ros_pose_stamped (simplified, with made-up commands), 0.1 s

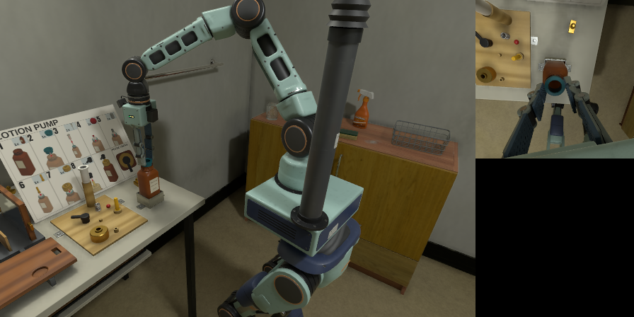R 477 236 182, 0 0 -100, 46 -89 0, 37. Camera -319 672 622, 59 -67 -45, -73 -68 4
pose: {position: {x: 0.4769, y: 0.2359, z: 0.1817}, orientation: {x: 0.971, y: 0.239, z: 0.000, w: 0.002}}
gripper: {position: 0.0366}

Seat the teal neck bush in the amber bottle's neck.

pose: {position: {x: 0.4759, y: 0.2354, z: 0.1727}, orientation: {x: 0.971, y: 0.239, z: 0.001, w: 0.002}}
gripper: {position: 0.0259}
